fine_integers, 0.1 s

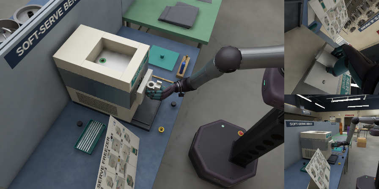R 650 222 245, 100 7 -4, -7 100 -3, 34, tips 15 20 124, 21 69 125, 4 69 125, -11 69 121, -27 88 109. Base. Camera 443 847 1188, 20 -51 -83, -90 -43 4
65013,22224,24526,-809,16048,267,3384,1510,2015,12410,2124,6909,12525,396,6888,12514,-1143,6932,12146,-2711,8834,10947,0,0,0

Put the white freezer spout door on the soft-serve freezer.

65708,22256,24619,-818,16018,282,1908,1466,5696,11116,2008,4895,11908,464,5872,12195,-1100,6358,11985,-2757,8884,10936,12,-2,0
